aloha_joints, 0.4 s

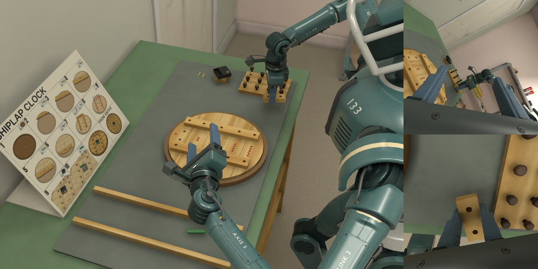R joints 107 84 -125 123 -99 74 27, 333 -368 55, 1 -1 -100, 23 -97 1, 28. L joints 39 61 -42 114 -34 35 -23, 453 110 271, 26 -97 0, -62 -16 77, 73. Torso joints 411. Base. Camera 244 915 1054, 19 -71 -68, -97 -24 -1
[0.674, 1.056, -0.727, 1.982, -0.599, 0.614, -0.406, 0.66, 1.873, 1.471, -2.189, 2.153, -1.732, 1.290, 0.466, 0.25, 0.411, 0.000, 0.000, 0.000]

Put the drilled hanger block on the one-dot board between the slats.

[0.677, 1.058, -0.728, 1.984, -0.600, 0.613, -0.403, 0.66, 1.836, 1.198, -2.040, 2.045, -1.595, 1.329, 0.337, 0.00, 0.410, 0.000, 0.000, 0.000]
